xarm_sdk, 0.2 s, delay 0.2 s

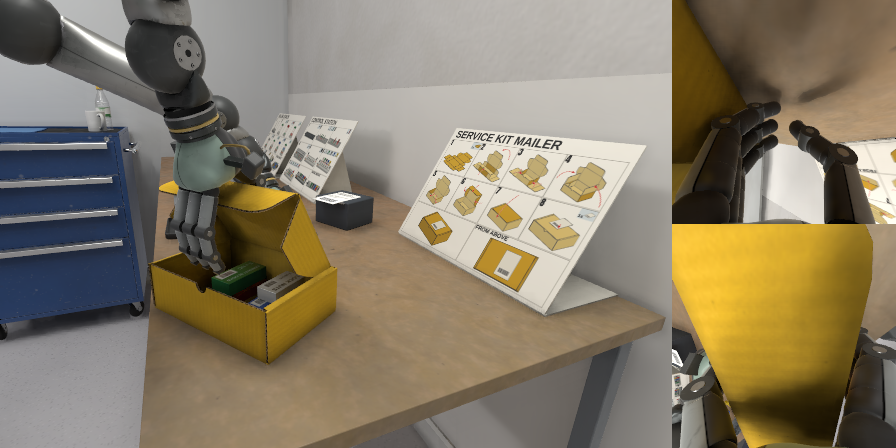R 536 -17 138, 35 4 -93, -93 -10 -36, 105, tips 0 -60 146, 23 63 147, 0 62 147, -23 62 147. L 682 -12 40, 5 -65 -76, 100 7 0, 12, tips 0 15 145, 23 -13 147, 0 -15 147, -23 -13 147. Base. Camera 235 -429 310, 75 59 -31, 62 -78 3
right.set_servo_cartesian([535.8, -17.1, 138.3, -159.2, 0.0, -84.0])
right.set_gripper_position(707)
right.move_thumb(0.0, -60.5, 145.6)
right.move_index(23.0, 63.0, 147.3)
right.move_middle(0.0, 62.1, 146.9)
right.move_ring(-23.0, 62.1, 147.0)
left.set_servo_cartesian([682.0, -12.2, 40.0, -179.7, 40.4, 94.4])
left.set_gripper_position(83)
left.move_thumb(0.0, 15.3, 145.1)
left.move_index(23.0, -12.8, 146.9)
left.move_middle(0.0, -14.7, 146.8)
left.move_ring(-23.0, -13.3, 146.7)
base.move(0.0, 0.0, 0.0)

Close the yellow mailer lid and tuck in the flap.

right.set_servo_cartesian([495.2, -22.1, 192.9, -156.3, -0.2, -84.0])
right.set_gripper_position(648)
right.move_thumb(0.0, -55.3, 147.0)
right.move_index(23.0, 58.8, 147.8)
right.move_middle(0.0, 58.3, 147.1)
right.move_ring(-23.0, 57.8, 147.4)
left.set_servo_cartesian([682.0, -12.0, 40.0, -179.8, 40.4, 94.4])
left.set_gripper_position(74)
left.move_thumb(0.0, 15.1, 145.0)
left.move_index(23.0, -13.4, 147.0)
left.move_middle(0.0, -13.7, 146.9)
left.move_ring(-23.0, -12.9, 146.6)
